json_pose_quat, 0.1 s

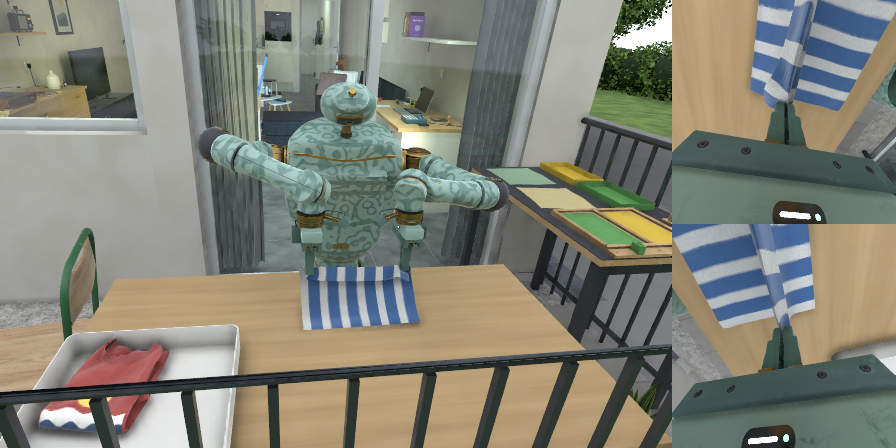R 553 -115 908, 8 -1 -100, 99 8 8, 3. L 530 133 908, 9 1 -100, -99 -8 -9, 2. Base. Camera 1443 -123 1461, -90 7 -43, 6 100 4
{"right": {"position": [0.553, -0.115, 0.908], "rotation": [0.033, 0.677, 0.734, 0.025], "gripper": 0.003}, "left": {"position": [0.530, 0.133, 0.908], "rotation": [0.032, -0.734, 0.678, -0.029], "gripper": 0.002}, "base": [0.000, 0.000, 0.000]}

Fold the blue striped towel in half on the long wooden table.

{"right": {"position": [0.538, -0.113, 0.898], "rotation": [0.043, 0.680, 0.731, 0.034], "gripper": 0.000}, "left": {"position": [0.517, 0.134, 0.897], "rotation": [0.041, -0.730, 0.681, -0.041], "gripper": 0.000}}
